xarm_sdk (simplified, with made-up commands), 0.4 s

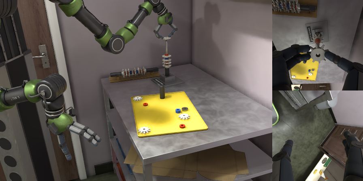R 304 -238 904, 57 -6 -82, 82 -7 57, 126, tips 0 -75 146, 12 74 147, -12 74 147. L 484 655 1076, 0 0 -100, 93 36 0, 32, tips 0 25 129, 12 -25 131, -12 -23 131. Base. Camera 699 -939 1435, -24 89 -39, 97 22 -7
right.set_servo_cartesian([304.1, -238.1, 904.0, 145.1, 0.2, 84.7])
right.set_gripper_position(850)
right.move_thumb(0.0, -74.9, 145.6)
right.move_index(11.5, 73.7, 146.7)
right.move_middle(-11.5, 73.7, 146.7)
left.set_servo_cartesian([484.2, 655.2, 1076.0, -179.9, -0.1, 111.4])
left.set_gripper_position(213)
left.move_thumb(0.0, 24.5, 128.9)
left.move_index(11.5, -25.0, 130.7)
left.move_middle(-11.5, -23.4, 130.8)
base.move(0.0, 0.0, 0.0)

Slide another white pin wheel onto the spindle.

right.set_servo_cartesian([304.3, -237.8, 904.0, 145.1, 0.2, 84.8])
right.move_index(11.5, 73.6, 146.8)
right.move_middle(-11.5, 73.6, 146.8)
left.set_servo_cartesian([484.6, 655.4, 1037.6, -180.0, 7.4, 111.3])
left.set_gripper_position(112)
left.move_thumb(0.0, 19.0, 126.7)
left.move_index(11.5, -18.2, 127.9)
left.move_middle(-11.5, -18.8, 128.8)
base.move(-0.1, -0.1, 0.0)
